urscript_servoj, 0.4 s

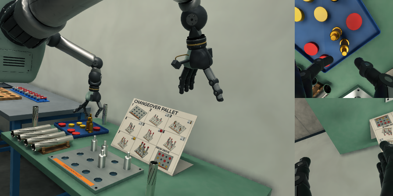R joints 144 64 -133 105 -74 10 37, 563 -425 425, 35 0 -94, 1 100 0, 126, tips 0 -75 145, 23 74 147, 0 74 147, -23 74 147. L joints 88 55 -112 89 -67 -1 -91, 523 388 126, -1 1 -100, 82 -57 -1, 40, tips 0 29 145, 23 -98 133, 0 -28 147, -23 -101 130. Torso joints 875. Base. Camera -30 -970 524, 56 81 -18, 83 -55 12
servoj([2.5065, 1.1197, -2.3282, 1.8244, -1.2903, 0.1768, 0.6434]) # right
rq_move(0) # right
set_thumb([0.000, -0.075, 0.145]) # right
set_index([0.023, 0.074, 0.147]) # right
set_middle([0.000, 0.074, 0.147]) # right
set_ring([-0.023, 0.074, 0.147]) # right
servoj([1.5406, 0.9640, -1.9596, 1.5562, -1.1657, -0.0212, -1.5898]) # left
rq_move(175) # left
set_thumb([0.000, 0.029, 0.145]) # left
set_index([0.023, -0.098, 0.133]) # left
set_middle([0.000, -0.028, 0.147]) # left
set_ring([-0.023, -0.101, 0.130]) # left
set_torso([0.875])
set_base([0.000, 0.000, 0.0000])

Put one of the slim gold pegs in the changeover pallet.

servoj([2.5054, 1.1187, -2.3283, 1.8230, -1.2894, 0.1773, 0.6430]) # right
servoj([1.4978, 0.9425, -1.9655, 1.5131, -1.1235, -0.0285, -1.6077]) # left
set_index([0.023, -0.102, 0.129]) # left
set_ring([-0.023, -0.103, 0.129]) # left
set_base([0.000, 0.000, 0.0002])
